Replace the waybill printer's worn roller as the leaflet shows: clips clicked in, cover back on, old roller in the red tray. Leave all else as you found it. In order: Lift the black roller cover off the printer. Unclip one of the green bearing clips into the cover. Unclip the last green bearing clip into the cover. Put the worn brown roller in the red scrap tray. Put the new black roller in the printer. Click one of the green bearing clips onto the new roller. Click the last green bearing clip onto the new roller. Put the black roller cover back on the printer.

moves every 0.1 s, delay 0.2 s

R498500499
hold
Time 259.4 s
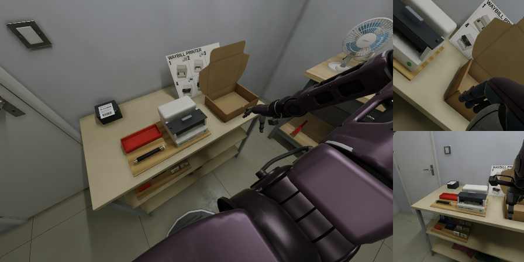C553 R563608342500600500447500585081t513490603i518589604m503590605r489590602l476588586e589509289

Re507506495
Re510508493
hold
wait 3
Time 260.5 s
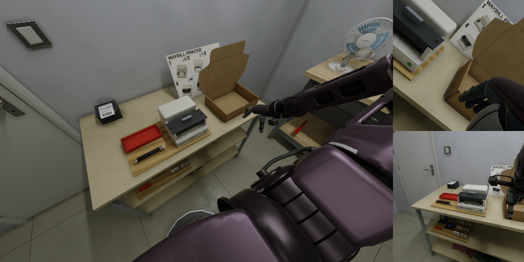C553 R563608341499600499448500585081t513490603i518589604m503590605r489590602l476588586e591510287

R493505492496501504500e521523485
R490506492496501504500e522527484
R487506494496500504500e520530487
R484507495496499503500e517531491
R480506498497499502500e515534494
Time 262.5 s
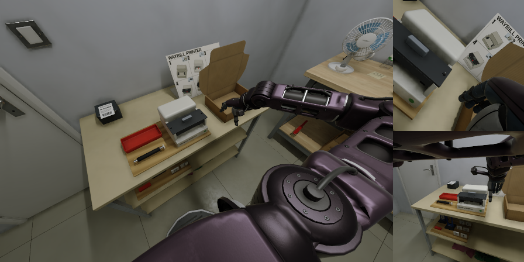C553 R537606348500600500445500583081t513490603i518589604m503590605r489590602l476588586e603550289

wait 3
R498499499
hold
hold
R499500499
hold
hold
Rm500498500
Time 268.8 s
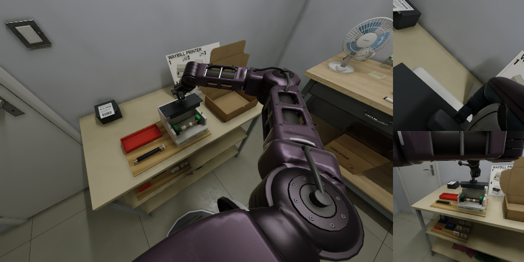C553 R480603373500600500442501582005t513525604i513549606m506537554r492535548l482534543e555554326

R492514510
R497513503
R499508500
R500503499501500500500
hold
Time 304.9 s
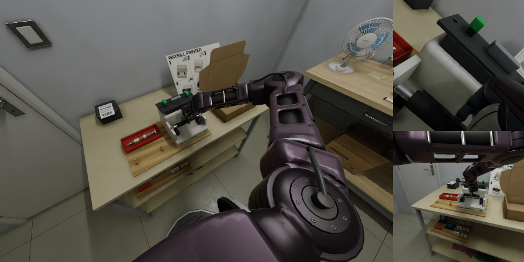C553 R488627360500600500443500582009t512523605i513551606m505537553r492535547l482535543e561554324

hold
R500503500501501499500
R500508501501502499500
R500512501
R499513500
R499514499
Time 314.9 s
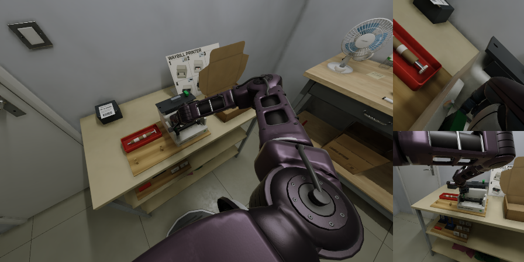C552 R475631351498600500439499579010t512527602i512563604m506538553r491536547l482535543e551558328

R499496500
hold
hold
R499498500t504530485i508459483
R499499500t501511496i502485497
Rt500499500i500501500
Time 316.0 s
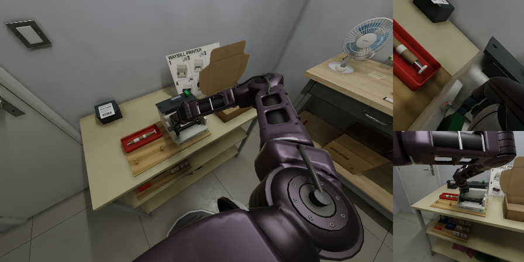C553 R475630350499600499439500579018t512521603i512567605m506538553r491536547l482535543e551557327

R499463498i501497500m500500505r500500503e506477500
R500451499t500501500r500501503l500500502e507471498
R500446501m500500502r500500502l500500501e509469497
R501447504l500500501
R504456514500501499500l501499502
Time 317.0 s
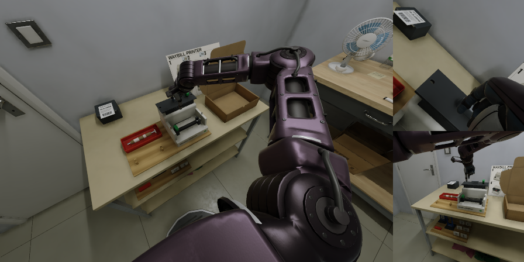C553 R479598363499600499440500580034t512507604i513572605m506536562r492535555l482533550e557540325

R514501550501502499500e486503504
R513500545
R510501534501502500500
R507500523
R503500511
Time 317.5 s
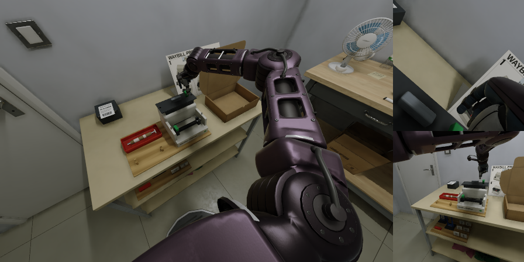C553 R485598389500600499443500582034t512507604i513572605m506536563r492534555l482533550e550543327

hold
hold
hold
hold
R501508499500499500500t500506500i500494500
R501517499500498500500
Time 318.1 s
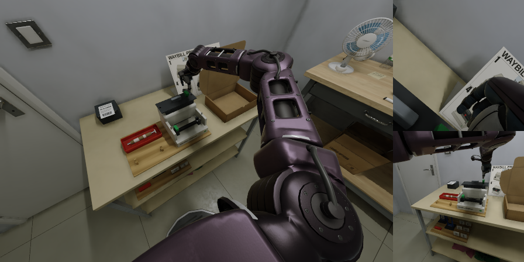C553 R486598392500600500443500582034t512507604i513572605m506536563r492534555l482533550e548544328

R500521499i500494500
R499517498t500504500i500495500
R499510498t500503500i500495500
Rt500504500i500496500
R500500498i500496500
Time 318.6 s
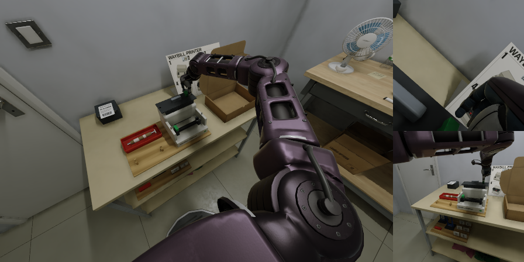C553 R486605392500600500442500581024t512513604i513564605m506536563r492534555l482533550e548548328

Rt500504500i500496500
Ri500496500
Rt500504500i500496500
Rt501505499i501495499
Rt501517496i502484495m500500498r500500498l501500498
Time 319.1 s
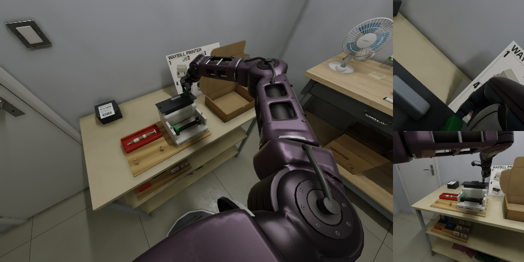C553 R486606392500600500442500581016t513519604i513558605m506536563r492534555l482533550e548548328

Rt502527491i504474489m500500497
Rt503529489i505472488r500500497
Rt503530489i503472488m500500497l500500498
R500494498t507540480i505462478m500500497r500500498
R501486497t508543476i508459474r500500498l500500498
R506482489t508545475i508458473m500500497r500500498l501501498
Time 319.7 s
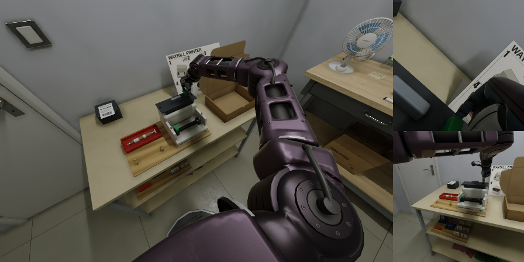C553 R486606392500600500442500581013t511520604i513556605m506536559r492534552l482533547e548548328

R514485478i509457472r500500498e528488492
R523492466t507542476i509455471m500500497r500500498l500500498e539489488
R529499457500501500500t507539477i510453470r500501498l500500498
R529510456m500501498
R524523463
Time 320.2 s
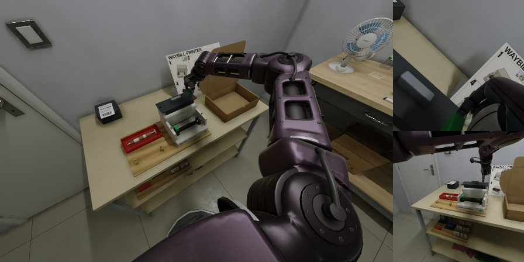C553 R493600383500600500442499581011t513526603i512561605m506536554r492533549l482534544e558544325

R515535476499501500500
R507545487t504537478i511451469r500501499l500501499
R502544495
R500535498e493511504
R500520499
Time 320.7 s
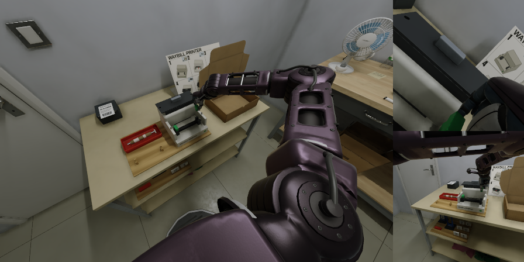C553 R502615370500600500443500582011t515526603i512561605m506537553r492535548l482535543e572548320

hold
R499502498
hold
Rt503537479r499501499
R500499499
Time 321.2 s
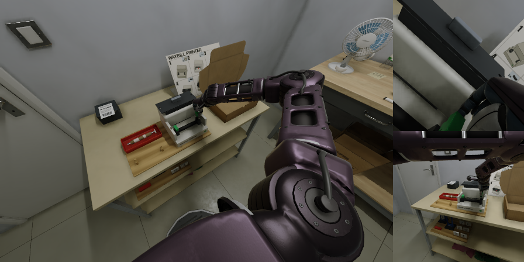C553 R502623370500600500443500582011t515526603i512561605m506537553r492535547l482535543e570552321

R501502498500497499500
R502504497501495499500
R502507496501494500500
R502509496501495500500t503536479
R501511497500496500500
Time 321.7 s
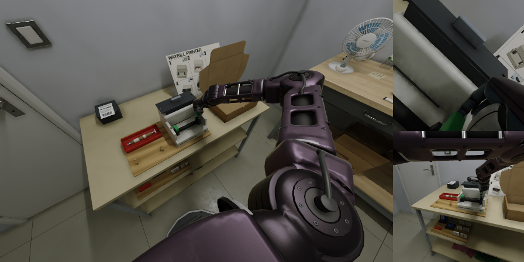C553 R503625370500600501439500579011t514526603i512562605m506537553r491536547l482535543e570552321

R500513498
R499514499
R499514499
R500513499
R500516499
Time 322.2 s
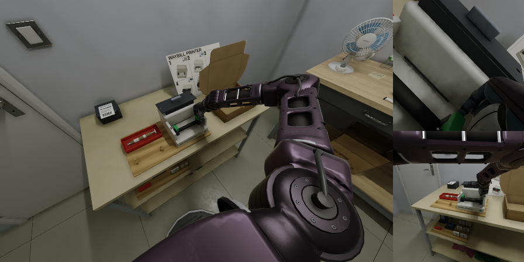C553 R503630369500600501436500577011t513526603i512561604m506537553r491536547l482535543e569555321

R500516500t506538476i510452473
hold
hold
R500514501
hold
R500511501
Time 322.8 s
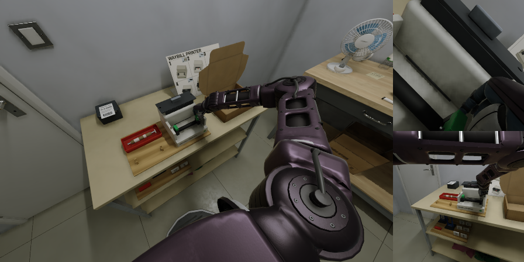C552 R502631370499600502436498577010t513528602i512563604m506537553r491536547l482535543e568556323

R500506501
R500502501
R500498501
R499496500
hold
hold
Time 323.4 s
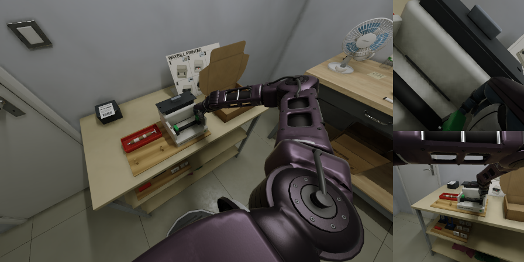C553 R503630369500600501436499577010t514528603i512563604m506537553r491536547l482535543e570555321

R499498500t503530485i507460484
R499499500t501511496i502485497
Rt500499500i500501500
Rt500498500i500504500
Rt500498500i500505500
R499498499t500498499
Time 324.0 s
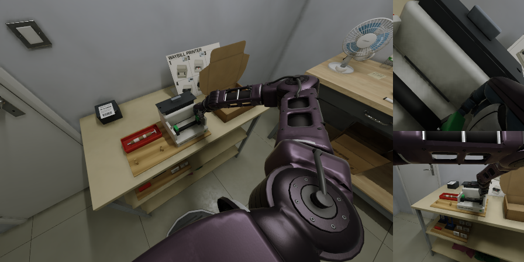C553 R503630369500600501436500577013t514525603i512563605m506537553r491536547l482535543e570555321

R499489499i500501500
R499477499t500493500i500498500m500499503r500499502l500499502e504486499
R500462499t499493501i500497500m500500505r500499503e509482496
R499451499t499494502m500500505r501497504l500498505e510481494
R498445500m500500505r500499505l500500503e509480494
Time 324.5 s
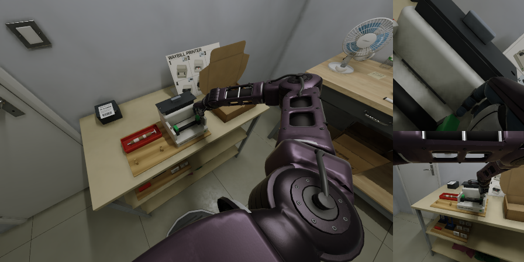C553 R503624369500600501436500577020t513519603i512566605m506537555r491535548l482534544e571551320

R494447501500501500500t500498501i501500501m500500504l500500502
R484458506m500500503r500501503l501500501
R472471512500502499500r500500502l501500501
R460487518500503499500r500500502l500500501
R452497521500503500500m500500501l500500501
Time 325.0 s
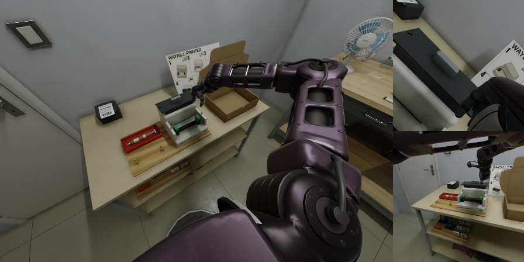C553 R500602370500600501437499578024t513514605i513565605m506537561r491534553l482533547e572544319

R451503521500503500500l500500501
R455504519500503500500
R466504514l500500501e460500509
R477503510501502501500e473501505
R488500505
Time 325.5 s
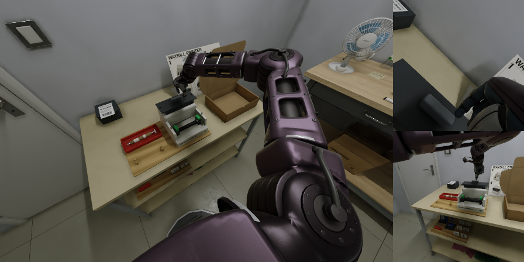C553 R479600379501600499441501581024t513514605i513565606m506537562r492534555l482533549e550542327

hold
hold
hold
hold
R500500498
hold
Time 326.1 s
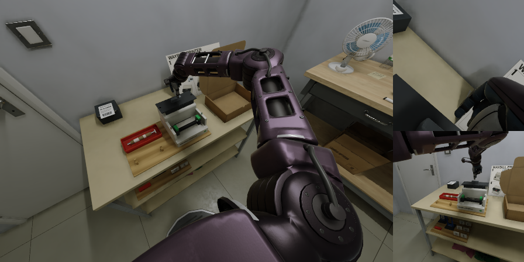C553 R473601382500600500442500582024t513514605i513565606m506537562r491534555l482533550e543543328

R500500498
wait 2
R500509499t500505500i500495500
R500517499
R500520498t500505500i500494500
R500516499t500505500i500494500
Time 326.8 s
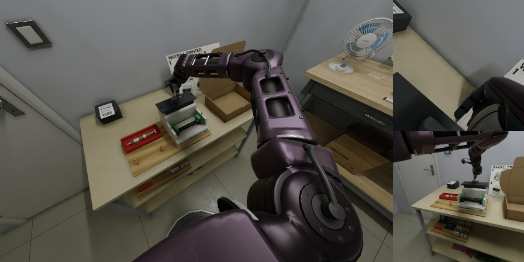C553 R473604382500600500442500582019t513517605i513561606m506537562r491534555l482533550e543544328

R500510498t500505500i500494500
Rt500505500i500494500
R499500498t500505500i500494500
Rt500505500i500494500
Rt500505500i500499500
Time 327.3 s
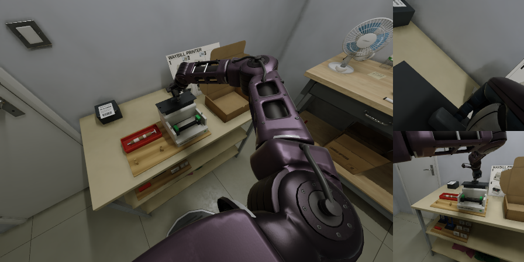C553 R473609382500600500442500582009t513523605i513554606m506537562r491534555l482533550e542547329

Rt500502499i501496499
Rt500507498i501491497m500500499r500500499l501500500
Rt501511496i502487495m500500497r500500497l501500498
Rt501513496i502487495
Rm500500497
Ri502488496m500500497r500500498l500500498
Rr500500498
hold
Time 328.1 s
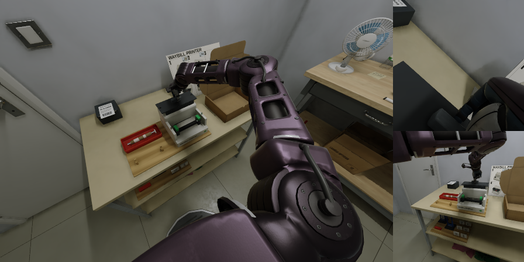C553 R473609382500600500442500582005t513526605i513550605m506537559r492534553l482533548e542547328

R500498499m500500497r500500498l501501498
hold
hold
R500489496m500500498r500501498l500500498
R503481492
R511481481
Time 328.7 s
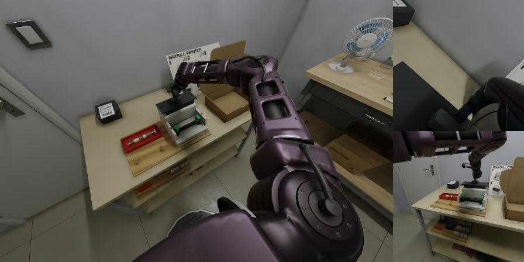C553 R473609382500600500442500582005t513526605i513550605m506537555r492534550l482534545e542547328

R520488468e532487493
R528496457500501500500m500501499r500501499l500501500
R530503452
R524516460
R516527472
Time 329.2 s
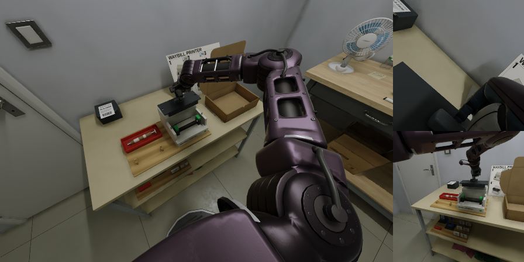C553 R481603372500600501443499582005t513526605i513550605m506538553r492535548l482534543e554542326

R507531485
R502526494
R500515498
hold
hold
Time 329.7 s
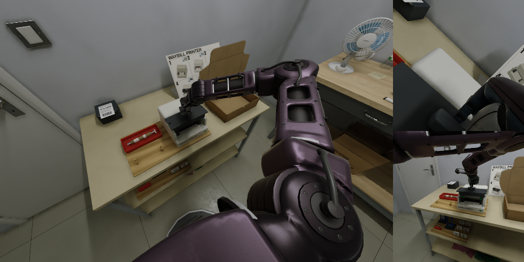C553 R488614360500600501443499582005t513526605i513550605m506538553r492535547l482535543e563547324

hold
R499504499500501500500
R499510499501502501500
R499513499
R500512499
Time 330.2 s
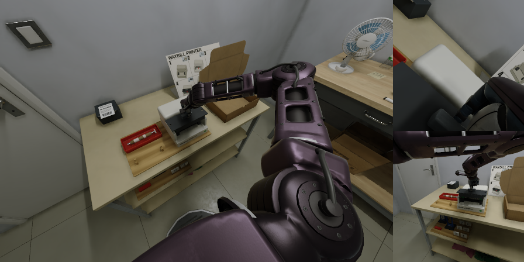C553 R488616360500600500443500582005t513526605i513550605m506538553r492535547l482535543e563548324

R500511498
R500509498
R500505498
hold
R499500499
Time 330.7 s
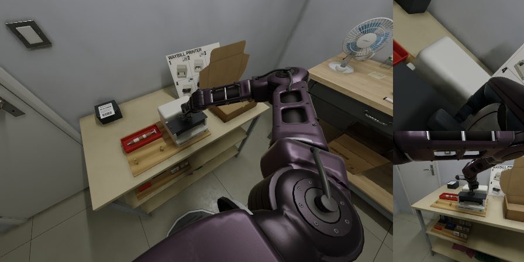C553 R488622360499600501444499583005t513526605i513550605m506538553r492535547l482535543e562552324

Re498497501
hold
hold
hold
R500500499t501506498i501494498
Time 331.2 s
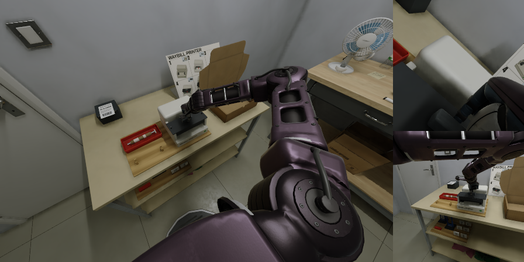C553 R488623360499600501444498583006t513526604i513550605m506538553r492535547l482535543e561551324

Rt500499500i500499500
Rt500498500i500502500
Rt500496500i500504500
Rt500490500i500511500m500500502r500500501l500500501
Rt500483500i500520500m500499505r500499504l500500503
Rt500487500i500516500r500499503l500499503
Rm499500505r500499505l501498505
Ri500502500m499500505l501498503
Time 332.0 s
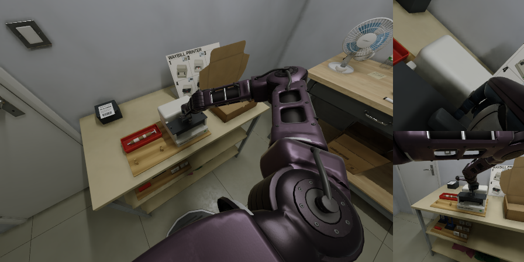C553 R488623360499600501444499583030t512510605i513569606m506537557r492535550l482535545e562551324

Rm500499504r500500504l500499502
Rr500500502l500500502
hold
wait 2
R499493499
R499482499
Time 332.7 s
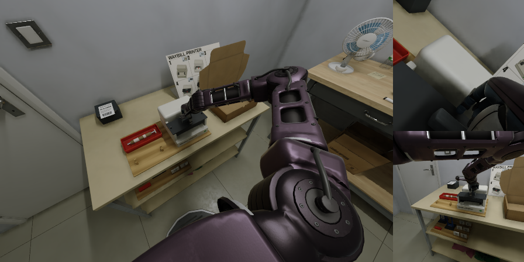C553 R488623360499600501444498583033t512508605i513571606m506536562r492534555l482533550e562551324

R501466497
R504452493
R509447485
R515452475e527482485
R517462471e527487484
